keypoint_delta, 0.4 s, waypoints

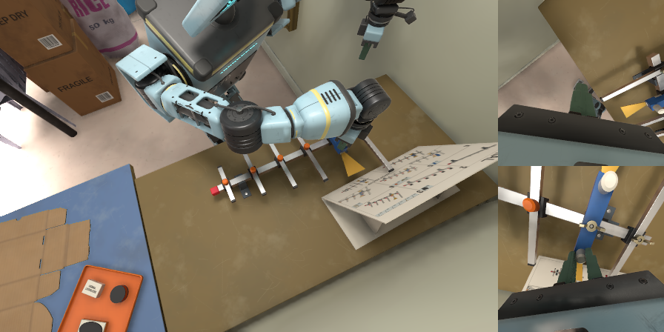R 248 651 365, 0 100 0, 59 0 80, 18. L 349 586 679, 0 100 0, -39 0 -92, 0. Base. Camera 779, -8 91 41, 100 9 0

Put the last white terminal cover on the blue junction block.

R500502500491499488509499512 L500500500499500496503500504 B500500500
